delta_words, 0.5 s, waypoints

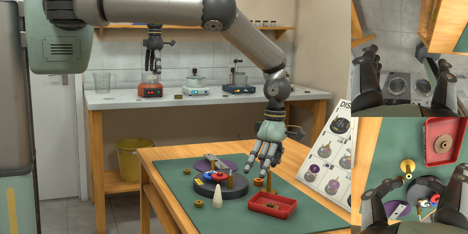R 282 384 1033, -4 100 -5, -64 -6 -77, 24, tips 0 -22 129, 23 99 133, 0 20 131, -23 102 129. L -91 154 1670, 0 100 0, 28 0 -96, 126, tips 0 76 145, 23 -74 147, 0 -74 147, -23 -74 147. Base. Camera 1320, 0 22 98, 100 -1 0

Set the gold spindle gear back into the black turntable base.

R left 1 down 32 close 1t500500500i500504496m500500501r500499500 L right 0 tipaway 0
